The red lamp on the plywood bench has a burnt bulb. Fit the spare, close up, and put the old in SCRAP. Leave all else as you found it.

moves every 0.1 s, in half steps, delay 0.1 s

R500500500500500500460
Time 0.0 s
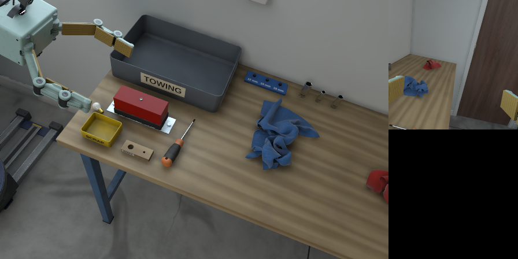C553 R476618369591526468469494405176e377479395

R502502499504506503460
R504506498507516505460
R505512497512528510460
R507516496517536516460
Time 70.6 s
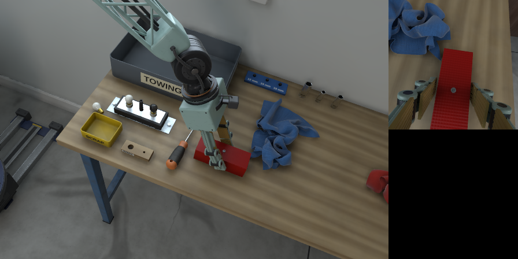C553 R549688371540590485466500406068e424539387

R449432532501510502500
R417456553501516502500
R395480567501520502500
R388486570500520504500
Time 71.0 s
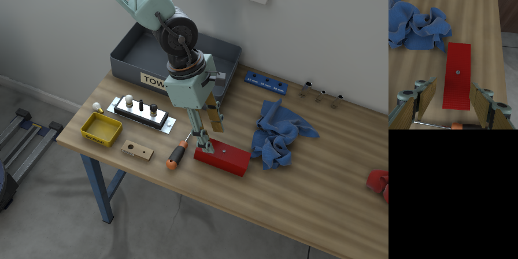C553 R537677379539590483459501409068e416524391

R387486568500522504500
R388488570501522506500
R386488571499522507500
R386486571499522507500
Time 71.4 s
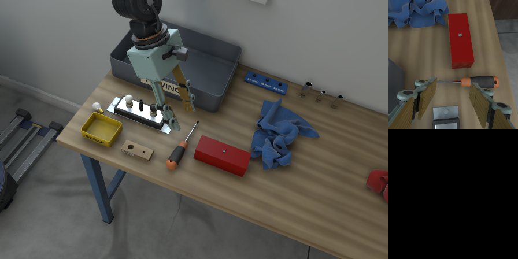C553 R513674394537590478446502416068e406510403

R403500560499518507500
R429522540501514506500
R462544522501510506500
R483546506
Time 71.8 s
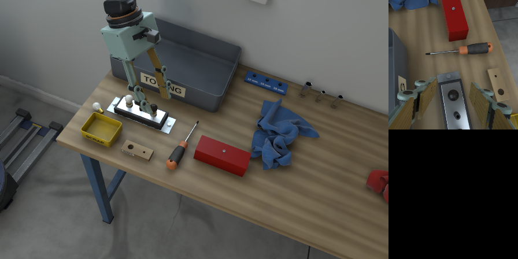C553 R496675405533591474437501423068e399502413

R496536502
R499524498
R498512501
hold
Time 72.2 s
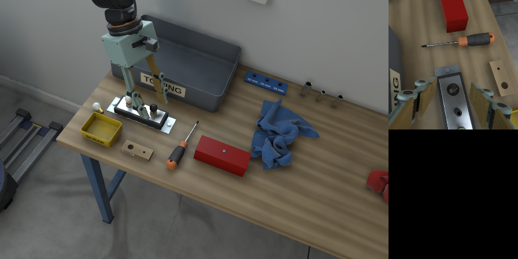C553 R495681405531591474436500424068e402507415

R500500500
hold
hold
R500500500500500500460
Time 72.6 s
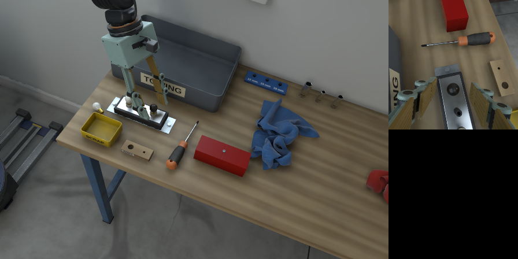C553 R495682405531591474436500423068e403507415

R500500500500500500460
R500500500500500500460
R500500500500500500460
R500500500500500500473
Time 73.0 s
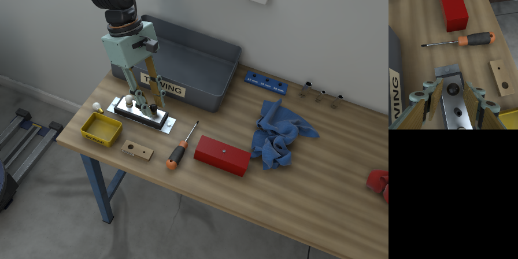C553 R495682405531591474436500423035e403507415

hold
hold
hold
R500498500
R498494501500500500490
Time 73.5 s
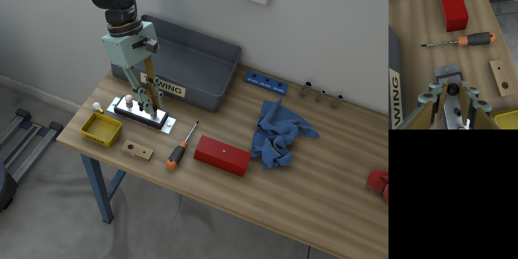C553 R495682405531591474436500423023e403507415

R498488501499500498500
R497484504
R497480504
R496490502
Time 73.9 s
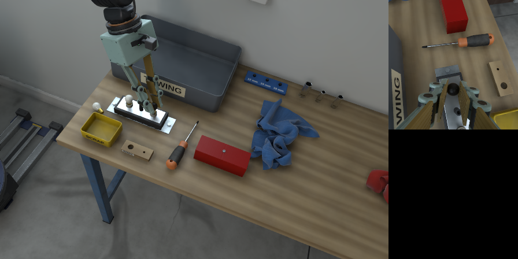C553 R495680405532591473436500423022e402506415

R500496500
R498494501
R500488500
R501478497
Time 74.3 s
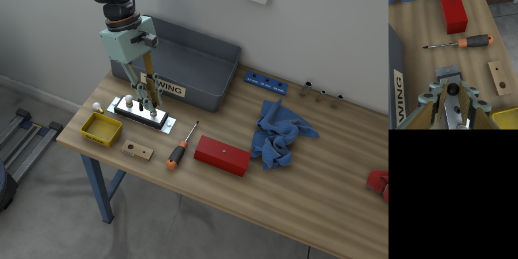C553 R494678406532591474436500423022e401505415

R491470478
R475472446501500502500
R459484413
R448496392
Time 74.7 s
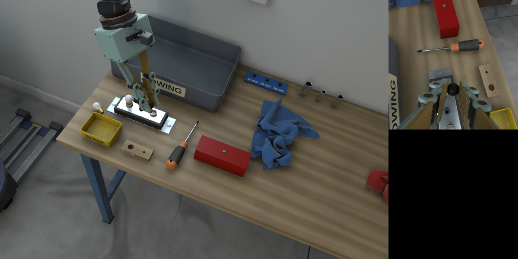C553 R491673399532591473436500423022e397500412

R447512395
R454528409
R469540437
R486546471
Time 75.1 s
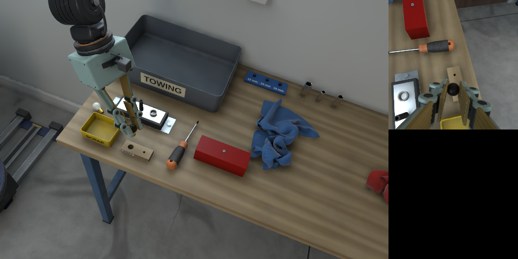C553 R481676378532591475436501423022e395496398

R496542493
R501528502
R501512502
hold
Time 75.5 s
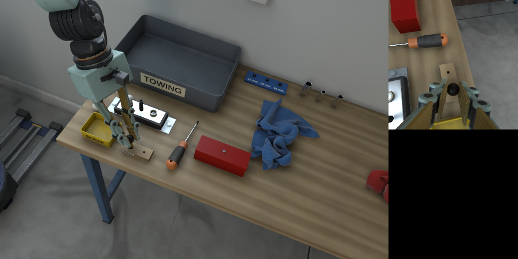C553 R480683376531591474436500423022e400501396

R500502500
hold
hold
R500502500
R501506497
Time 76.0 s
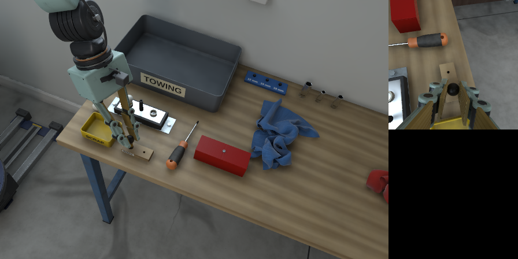C553 R480684376531591474436500423022e400501396

R501508497
R502506499
R500504500
R500506500
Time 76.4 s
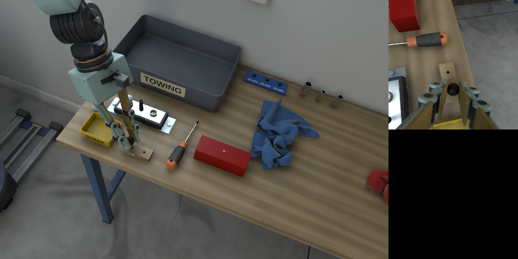C553 R480685376531591474436500423022e401502396

R500508500
R500508500
R500510500
R500510500
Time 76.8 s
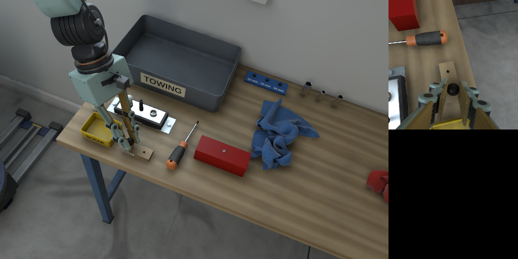C553 R480687376531591474436500423022e402503396

R500508500
R500506500
hold
hold
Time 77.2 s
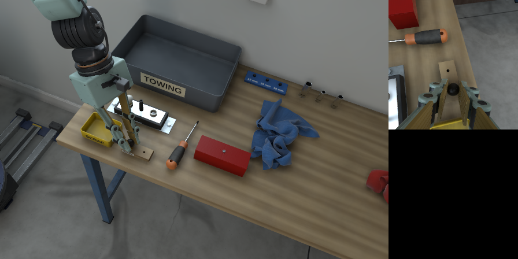C553 R480688376531591474436500423022e403505396

hold
R500500500500500500511
hold
hold
hold
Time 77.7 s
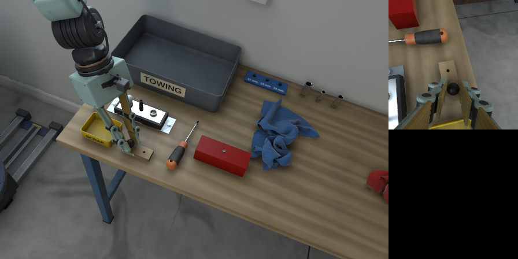C553 R480688376531591474436500423032e403505396

hold
hold
R500490500
R500472500
R487460513495502503500
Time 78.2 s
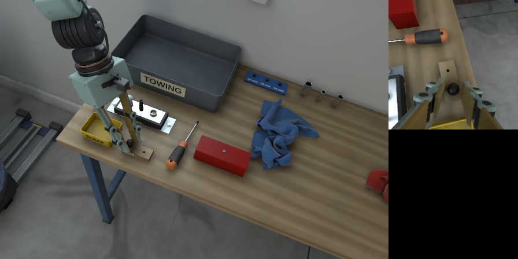C553 R480688376531591474436500423033e402504396

R465458538483506506500
R446472561471508505500
R436490573462508501500
R431506573462506495500
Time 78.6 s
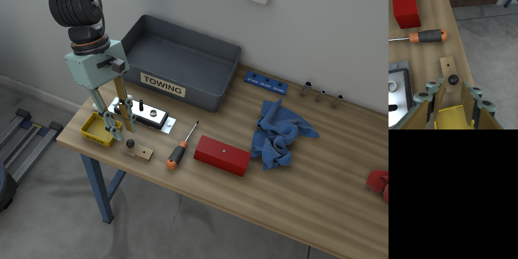C553 R474680382528589464434491426033e397499406

R437510570466500486500
R441506565471494479500
R446506561478490475500
R451508558484488472500
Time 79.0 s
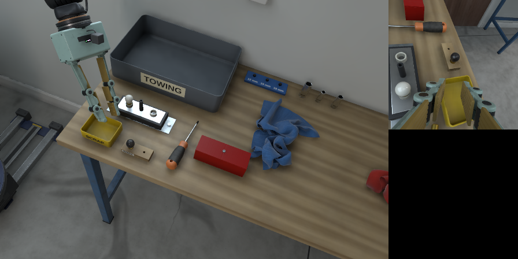C553 R461681396537575445432481429033e396504431

R450508557492486471500
R455508554496484470500
R458506546501482475500
R467506537504484480500
